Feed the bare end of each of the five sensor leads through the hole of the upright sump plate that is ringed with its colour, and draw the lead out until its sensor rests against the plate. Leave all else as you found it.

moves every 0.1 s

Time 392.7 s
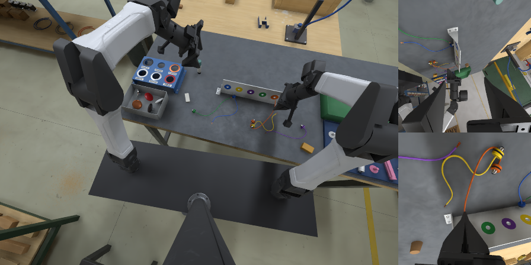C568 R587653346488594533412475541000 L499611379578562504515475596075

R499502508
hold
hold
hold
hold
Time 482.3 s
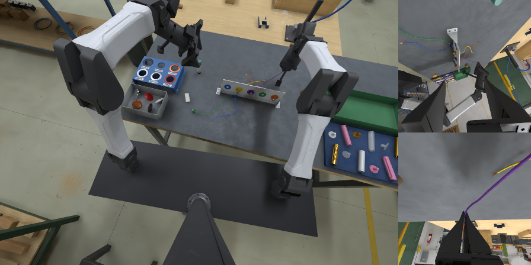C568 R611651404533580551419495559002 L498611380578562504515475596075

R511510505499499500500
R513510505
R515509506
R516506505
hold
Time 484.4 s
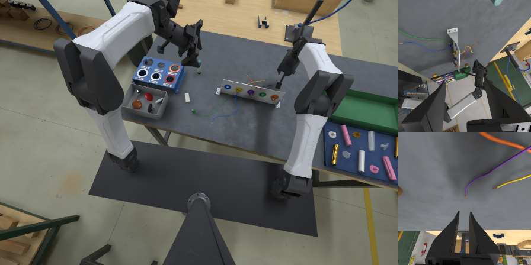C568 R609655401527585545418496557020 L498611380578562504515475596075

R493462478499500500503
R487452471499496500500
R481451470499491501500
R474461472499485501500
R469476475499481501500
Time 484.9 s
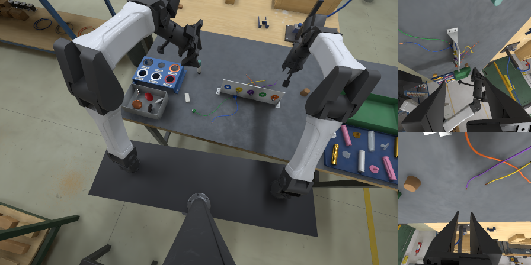C568 R603639390522586547413496549023 L498611380578562504515475596075

R467489477498479501500
R466494479498478501500
R467495481498478501500
R468493481498477500500
R468493480498477500500
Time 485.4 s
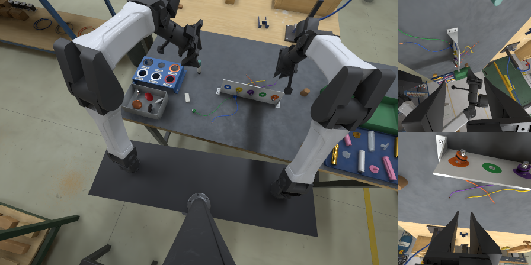C568 R589638380505589546402496518023 L498611380578562504515475596075

R468494478497478500500
R468495477496478501500
R468495478496478500500
R468495478497477500500
R468496478497477500500
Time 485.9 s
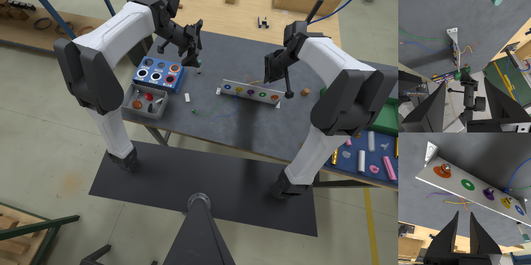C568 R575638372490591540401496484023 L498611380578562504515475596075

R468496478497477500500
R468495478497477499500
R468495478497478499500
R468496478497478499500
R468496478497478499500
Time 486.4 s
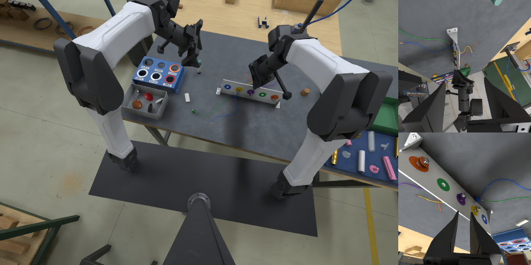C568 R561638363479593530412496452023 L498611380578562504515475596075

R468496478497477498500
R469496477497477498500
R469496477498477498500
R469496478498478498500
R469496478498478498500
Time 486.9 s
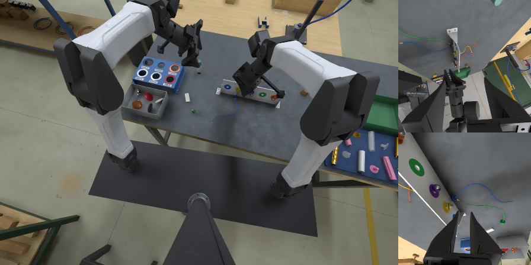C568 R547638354475595517434496425023 L498611380578562504515475596075

R469497480498478498500
R469498483498478498500
R468498484498477498500
R469500484499477497500
R472508482498478496500
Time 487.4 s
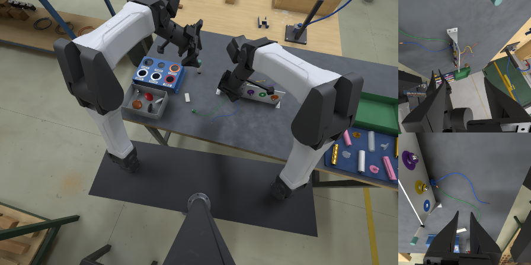C568 R534637346475596507463497407023 L498611380578562504515475596075

R477517481497478495500
R482528485497479496500
R487536490498480496500
R493542494499483496500
R498544497499485497500
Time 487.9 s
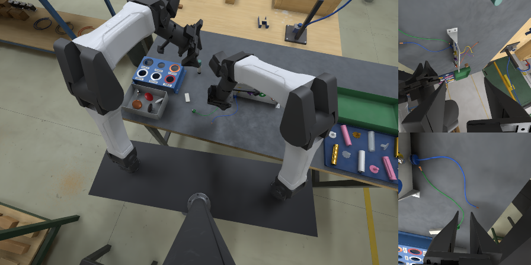C568 R526648341479598498494497400023 L498611380578562504515475596075

R501544497499486497500
R501542498500486497500
R501530498
R500517498
R500508498499498499500
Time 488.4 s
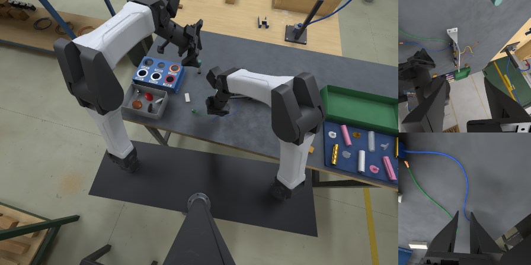C568 R526661341482598496509497400023 L498611380578562504515475596075

hold
hold
R501514498
R501521499498499500500
R501522499
R500518498
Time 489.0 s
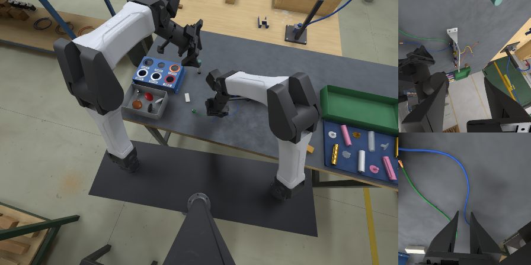C568 R526665341481598495509496400023 L498611380578562504515475596075

R501515498
R502515499
R501516498
R501519498
hold
R502519498499499500496
hold
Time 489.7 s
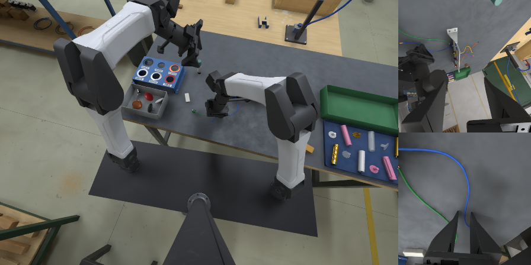C568 R526667341481598495509497400023 L498611380578562504515475596075

R501519499499499500496
hold
R501519499500499500496
hold
R502519500499500499497
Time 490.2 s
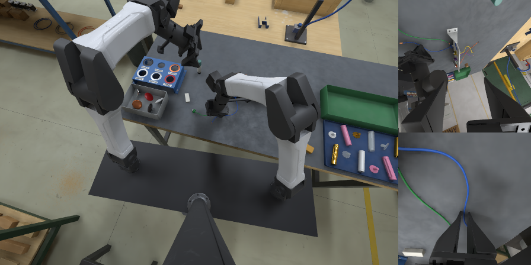C568 R526667341481598495509497400012 L498611380578562504515475596075

hold
R501519500499499500497
hold
R501519500500499499497
hold
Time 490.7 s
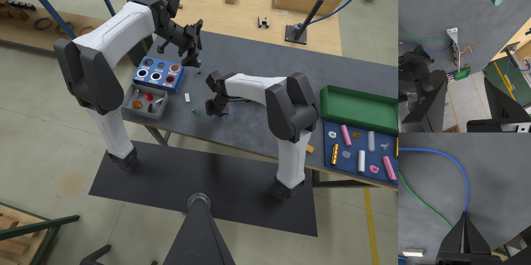C568 R526667341481598495509496400001 L498611380578562504515475596075

hold
hold
R500501501498507501500
R499484502497515502506
R498476503496521503500
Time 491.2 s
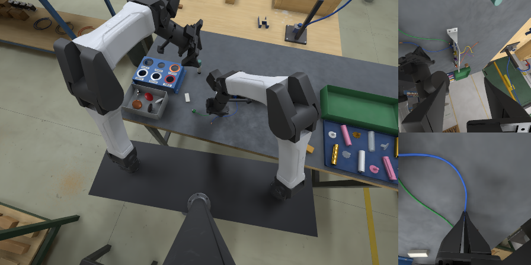C568 R526664340480598493498493400001 L498611380578562504515475596075

R498475506498523504500
R497477508499524505500
R498479509499524505500
R497482511500523506500
R497484511501523506500
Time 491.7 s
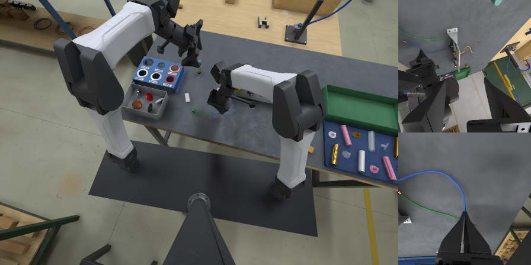C568 R526659342474596497463487408001 L498611380578562504515475596075

R498488509500523506500
R500492505499524505500
R501494503498524505500
R501494503498523505500
R500494504499523506500
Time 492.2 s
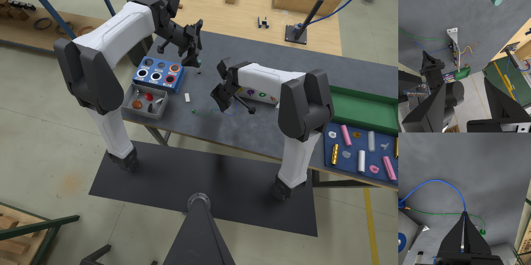C568 R526658344468595504434481428001 L498611380578562504515475596075

R500494505500523506500
R501494505501523505500
R501493507501523505500
R502493507501523505500
R502494507502524505500
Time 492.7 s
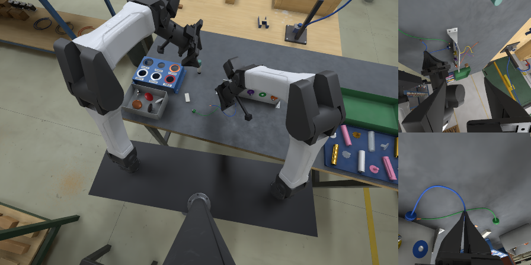C568 R526657346465592516414475456001 L498611380578562504515475596075

R502495506502524505500
R502495506502523505500
R502494507503523505500
R502494507503523504500
R502495506503523504500
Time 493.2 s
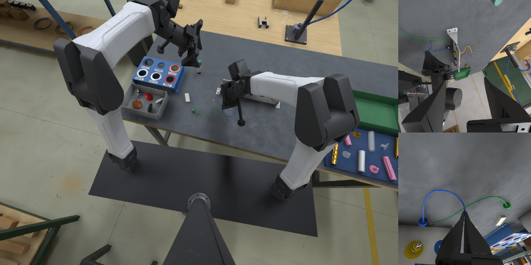C568 R526657347466590528406470485001 L498611380578562504515475596075

R502495507503523504500
R500495505504523504500
R499495505504523504500
R499495505504523504500
R498495505504522504500
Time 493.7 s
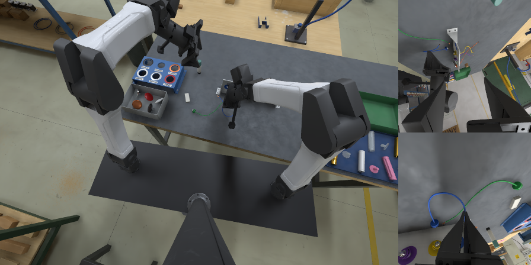C568 R527656350475587543409464521001 L498611380578562504515475596075

R498495505505522504500
R499495504505522504500
R499494505505523504500
R499494505505523503500
R499494505505523503500
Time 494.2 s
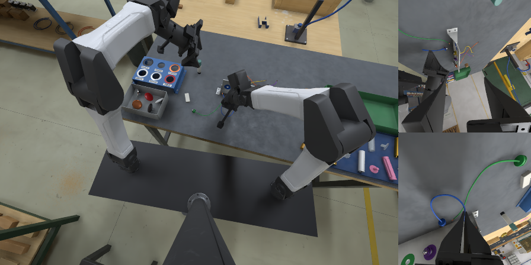C568 R527656352489583554424458549001 L498611380578562504515475596075

R500495505505522503500
R500495505506522502500
R499496505506522502500
R499498505505523501500
R499501505504522500500
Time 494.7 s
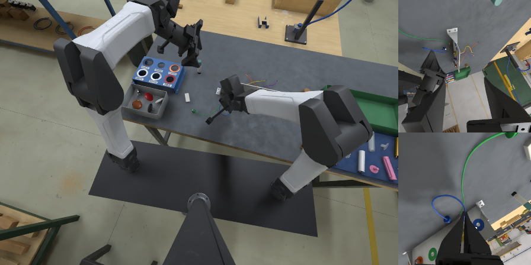C568 R527655354508579561446452569001 L498611380578562504515475596075

R500503504503523499500
R499503505503521500500
R499502503502514500500
hold
hold
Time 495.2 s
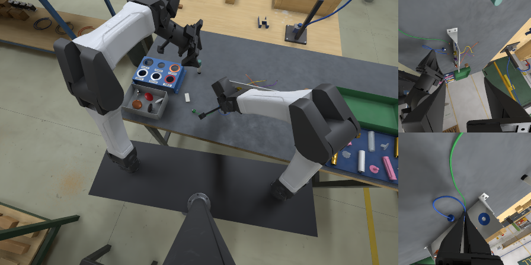C568 R527656355521577560463449578001 L498611380578562504515475596075

hold
hold
R498505507501500497500
R497509512503498495500
R496512515504497493500
R497511514505497493500
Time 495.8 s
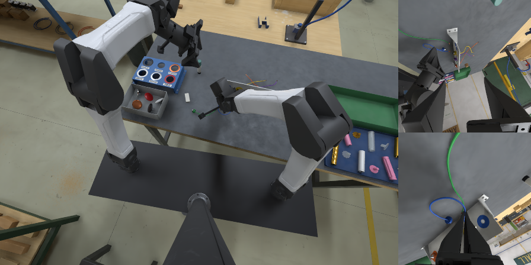C568 R527658358524575562460450576001 L498611380578562504515475596075

R497509514505498494500
R497507513504499496500
R497505511504499497500
R497505509503499497500
hold
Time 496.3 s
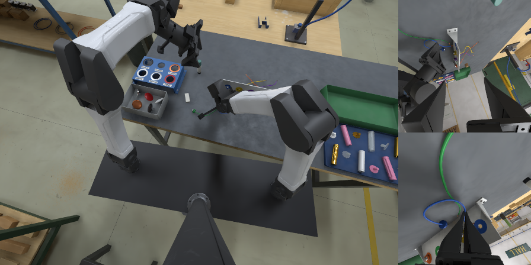C568 R527661362527570566455448573001 L498611380578562504515475596075

hold
R498501503501499499500
hold
hold
R498501502
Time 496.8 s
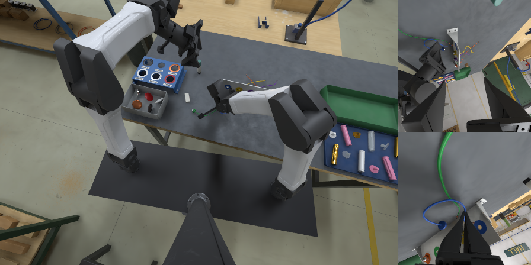C568 R526662362527569567455448573001 L498611380578562504515475596075

hold
R498498503502500500500
R498493505503501501500
R498490506504501501500
R497489506
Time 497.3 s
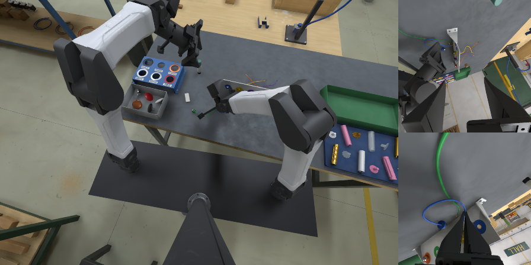C568 R527661363528569567455448572001 L498611380578562504515475596075

R497489507504500502500
hold
hold
hold
R497490504
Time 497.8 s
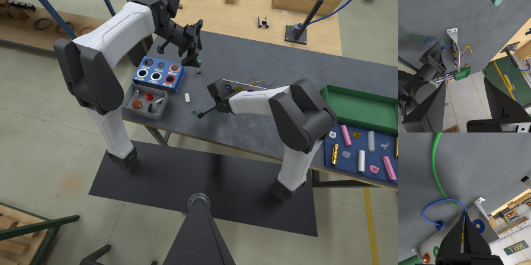C568 R526661363527568568456447572001 L498611380578562504515475596075

hold
hold
R498490505503501501500
R498489506504501501500
hold
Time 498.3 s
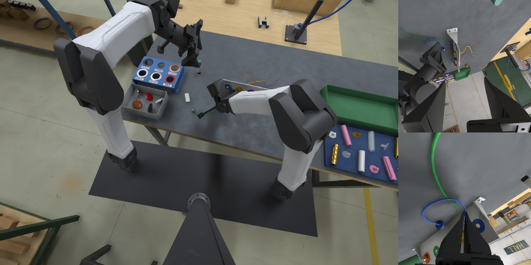C568 R526661364528568568456446572001 L498611380578562504515475596075

hold
hold
R495489505504500502500
R494489505
R494489504
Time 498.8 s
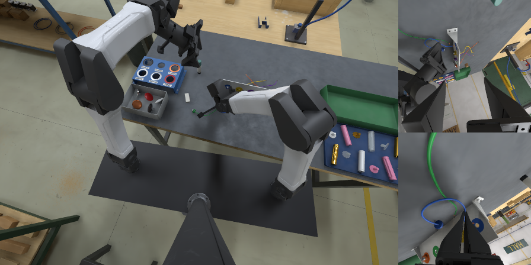C568 R526660364527567569456445571001 L498611380578562504515475596075

hold
R496490504
hold
hold
R497487507505501502500
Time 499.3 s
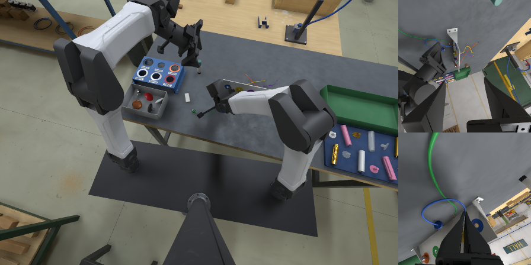C568 R526660364527567569456445571001 L498611380578562504515475596075

R498485509506501501500
R498484511507502501500
R498484510507502501500
R498485509
hold
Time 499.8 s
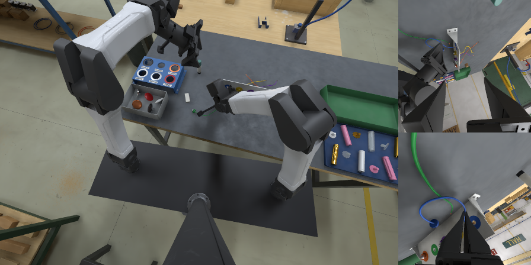C568 R526658366529564571457442569001 L498611380578562504515475596075

R497488506
hold
hold
hold
R499495508505502500500
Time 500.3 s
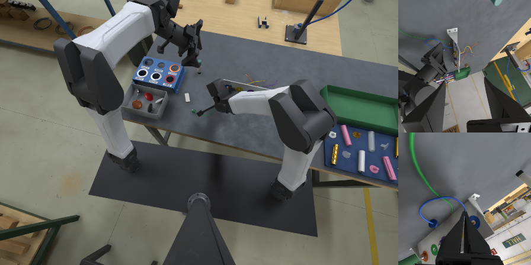C568 R526658366528564571457442569001 L498611380578562504515475596075

R501501510505503500500
R502503512506503500500
R501505511506503500500
R501505508
R502505504502502499500
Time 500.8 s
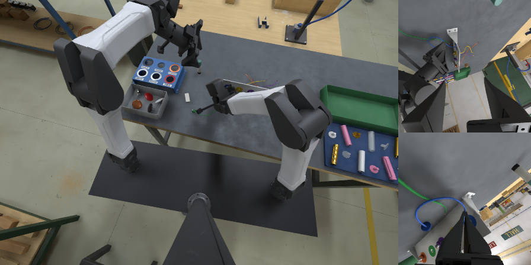C568 R526658370531558575459437566001 L498611380578562504515475596075

hold
hold
hold
hold
R503498505501497500500
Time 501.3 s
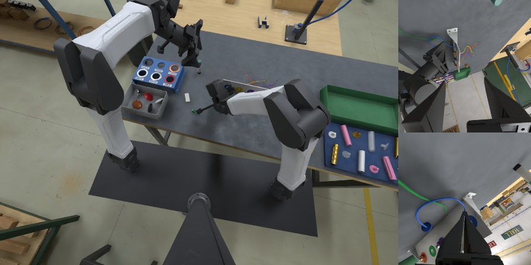C568 R526658370531558575459437566001 L498611380578562504515475596075

R504493509502493500500
R506493508502488499500
R507492505503484499500
R506490504504482499500
R505487505505481499500
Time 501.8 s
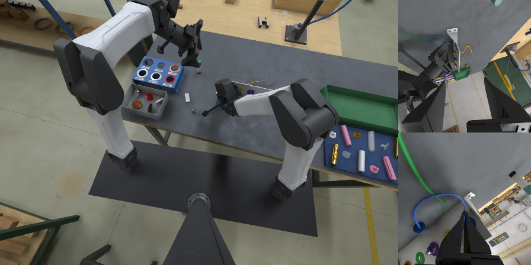C568 R529658372517557580446437556001 L498611380578562504515475596075

R504487505506480499500
R505489505506480499500
R506491504505480499500
R506492504504481499500
R506496502504480500500
